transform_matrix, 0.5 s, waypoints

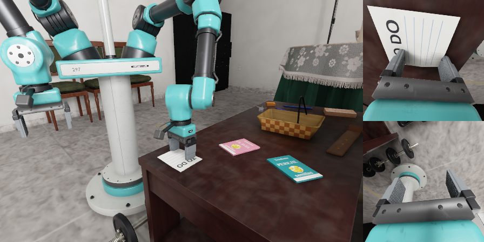R 546 -220 650, -1 0 -100, 18 -98 0, 94. L 596 159 511, 1 0 -100, -96 -29 -1, 77. Camera 1142 -54 822, -88 35 -32, 38 92 -4
right matrix: 0.984 0.181 -0.007 0.546 0.181 -0.984 0.000 -0.220 -0.007 -0.001 -1.000 0.650; gripper: 0.094
left matrix: 0.287 -0.958 0.012 0.596 -0.958 -0.287 0.002 0.159 0.001 -0.012 -1.000 0.511; gripper: 0.077

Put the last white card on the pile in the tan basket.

right matrix: 0.983 0.181 -0.007 0.546 0.181 -0.983 0.000 -0.220 -0.007 -0.001 -1.000 0.650
left matrix: 0.284 -0.959 -0.005 0.597 -0.959 -0.284 -0.002 0.157 0.000 0.006 -1.000 0.520; gripper: 0.072
